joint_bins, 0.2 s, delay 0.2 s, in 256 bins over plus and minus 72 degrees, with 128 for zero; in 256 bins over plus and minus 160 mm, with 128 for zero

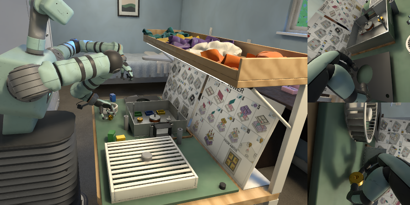R joints 120 3 -107 114 101 -126 141, 378 35 26, 34 -59 -73, 86 50 0, 12, tips 14 22 91, 14 55 92, 5 37 54. L joints 57 93 -38 114 122 -63 3, 499 285 145, 1 0 -100, -64 77 0, 19, tips 14 -17 90, 14 -61 92, 5 -36 62. Torso joints 158. Base. Camera 296 -978 521, 27 89 -37, 96 -27 4

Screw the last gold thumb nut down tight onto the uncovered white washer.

119 141 135 136 115 135 124 0 128 128 128 128 128 128 128 129 128 128 128 128 128 128 128 128 61 128 128 128 128 128 128 128 128 128 128 128 128 128
